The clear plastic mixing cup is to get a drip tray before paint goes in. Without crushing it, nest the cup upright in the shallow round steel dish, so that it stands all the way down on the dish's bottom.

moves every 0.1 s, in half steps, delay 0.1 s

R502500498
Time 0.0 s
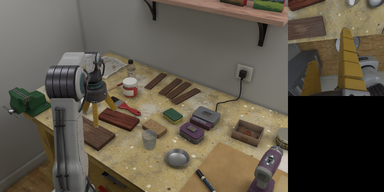C535 R447672462500600500587500451101e444593398

R508504502
R517508506
R530516512
R543524517
R560536525
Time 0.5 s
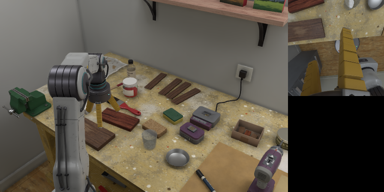C535 R452676464500600500587500451101e446594401

R574542530
R581548533
R583550534
R583552534
R582554536
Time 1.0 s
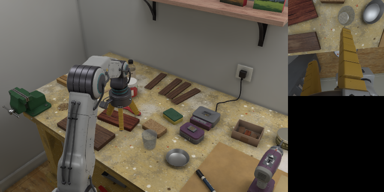C535 R473688473500600499587500451101e456602414

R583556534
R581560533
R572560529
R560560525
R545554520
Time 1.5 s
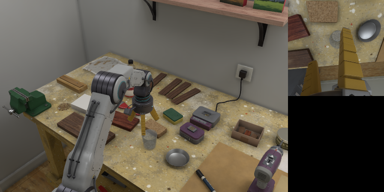C535 R493704481500600499587500451101e469616425

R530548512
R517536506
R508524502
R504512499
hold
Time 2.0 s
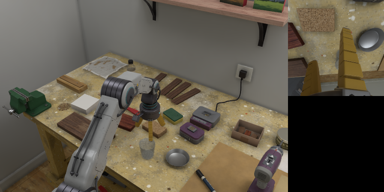C535 R498713483500600500587500451101e472622429

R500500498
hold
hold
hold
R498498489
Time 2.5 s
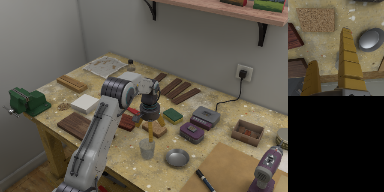C535 R497713483500600500587500451101e472622429

R496498479
R493498464
R491502453
R489508445
R487516444
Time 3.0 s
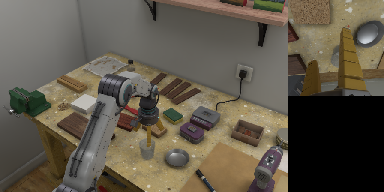C535 R495714473500600500587500451101e471616424

R492526460
R498532481500500500484
R499530494
R500520498
R500510498
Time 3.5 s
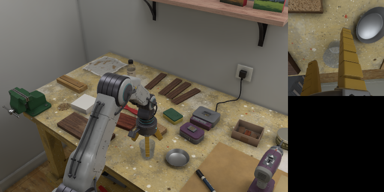C535 R494721467500600500587500451100e471615423

hold
hold
R502500500500500500480
hold
hold
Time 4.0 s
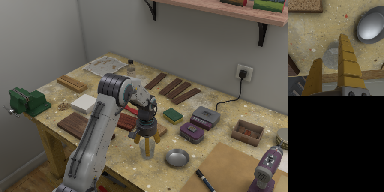C535 R494722467500600500587500451074e471616423

hold
hold
hold
R500490498
R502478498
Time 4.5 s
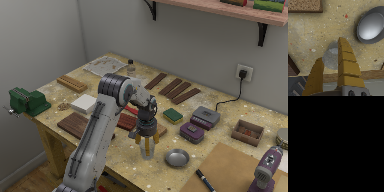C535 R494721467500600500587500451069e471615423

R507464497
R517456495
R541456490
R564464485
R581480484
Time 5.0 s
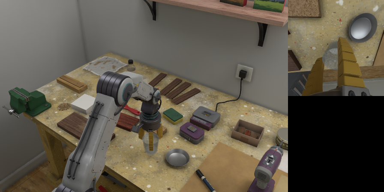C535 R500712466500600500587500451069e472612419

R590494482
R588502481
R581506482
R564512485
R549516490
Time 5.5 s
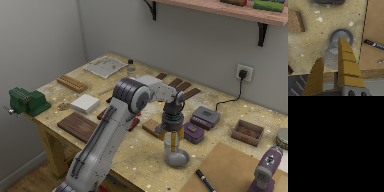C535 R523711461500600500587500451069e485618417

R530518494
R515516497
R504510499
hold
hold
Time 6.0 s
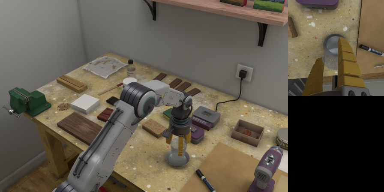C535 R527715460500600500587500451069e488621417

hold
R498510498
R498520498
R498526500
R500524500
R500518500
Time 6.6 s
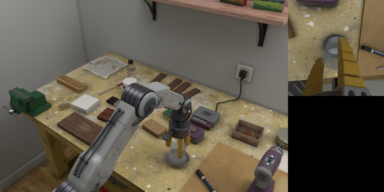C535 R527719460500600500587500451069e489623418

R500512498
R500508498
hold
hold
R500502500500500500511
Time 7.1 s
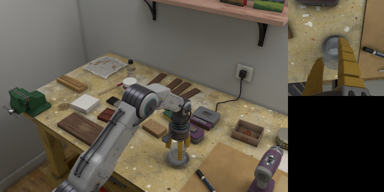C535 R527721460500600500587500451068e489624418

hold
hold
hold
R500500498
hold
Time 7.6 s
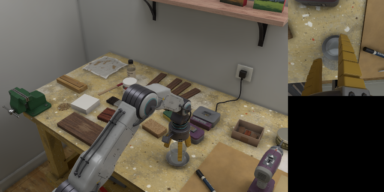C535 R527721460500600500587500451082e489624419

R500494498500500500519
R500484500
R500470500
R500456500
R500442498
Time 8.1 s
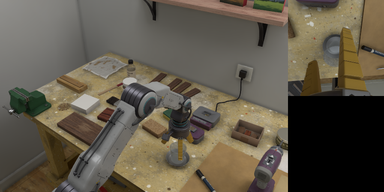C535 R527715460500600500587500451101e488621417

R500432498
R500430498
R500438500
R500452500
R502466500
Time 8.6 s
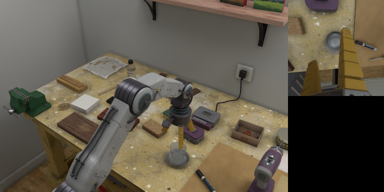C535 R527699460500600500587500451101e485615413

R500480498
R500490498
hold
hold
hold
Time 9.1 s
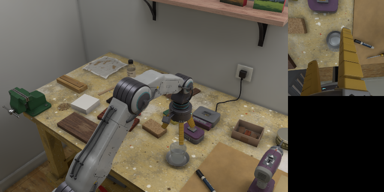C535 R527696460500600500587500451101e484614413

hold
hold
hold
hold
hold
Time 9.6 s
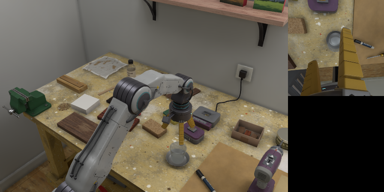C535 R527696460500600500587500451101e484614413

done
